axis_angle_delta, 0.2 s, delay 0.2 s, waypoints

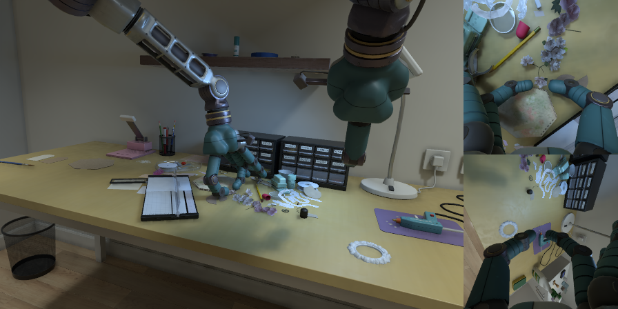R 626 -534 236, 64 -1 -77, 77 -1 64, 22, tips 0 -26 232, 37 164 207, 0 24 234, -37 164 207. L 829 -189 6, 1 -22 -98, -96 26 -7, 34, tips 0 33 207, 37 -164 207, 0 -30 211, -37 -164 207. Camera -52 -492 349, 92 32 -22, 34 -94 5

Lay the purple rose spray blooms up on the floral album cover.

right position: 0.0 0.0 0.0; rotation: 0.14 -0.47 -0.87 0.8; gripper: 2.2; thumb: 0.0 -0.1 0.1; index: 0.0 0.0 0.0; middle: 0.0 0.1 0.0; ring: 0.0 0.0 0.0
left position: 0.0 0.0 -0.4; rotation: -0.02 -0.10 -1.00 0.9; gripper: 3.5; thumb: 0.0 0.1 0.1; index: 0.0 0.0 -0.1; middle: 0.0 0.0 0.0; ring: 0.0 0.0 -0.1
